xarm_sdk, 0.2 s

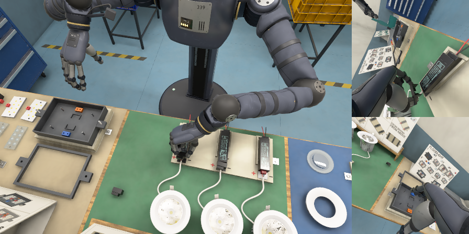R 473 -239 206, 0 0 -100, 100 0 0, 96, tips 15 -12 123, 21 106 124, 4 106 125, -13 107 122, -28 104 102. L 589 108 66, 47 7 -88, -13 99 1, 14, tips 16 -27 124, 19 -67 125, 7 -45 63, -10 -43 56, -22 -42 51. Camera 805 194 698, -46 -20 -86, -34 94 -4
right.set_servo_cartesian([473.4, -239.4, 205.6, -180.0, 0.0, 89.9])
right.set_gripper_position(850)
right.move_thumb(14.9, -12.0, 123.1)
right.move_index(21.1, 105.6, 124.2)
right.move_middle(3.9, 106.3, 125.3)
right.move_ring(-12.6, 106.7, 121.6)
right.move_little(-28.2, 104.3, 102.2)
left.set_servo_cartesian([589.1, 108.2, 65.6, 179.5, 28.5, -173.0])
left.set_gripper_position(121)
left.move_thumb(16.5, -27.0, 124.0)
left.move_index(18.5, -66.5, 125.1)
left.move_middle(6.6, -44.8, 62.9)
left.move_ring(-9.8, -43.1, 55.8)
left.move_little(-21.8, -41.9, 51.2)

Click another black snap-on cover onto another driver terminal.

right.set_servo_cartesian([473.3, -239.2, 205.7, -180.0, 0.0, 89.9])
left.set_servo_cartesian([589.3, 108.2, 64.4, 179.5, 28.5, -173.1])
left.set_gripper_position(4)
left.move_thumb(19.9, -53.9, 114.9)
left.move_index(19.4, -41.5, 115.0)
left.move_middle(6.6, -44.8, 62.8)
left.move_ring(-10.0, -42.6, 55.9)
left.move_little(-21.4, -41.9, 51.2)
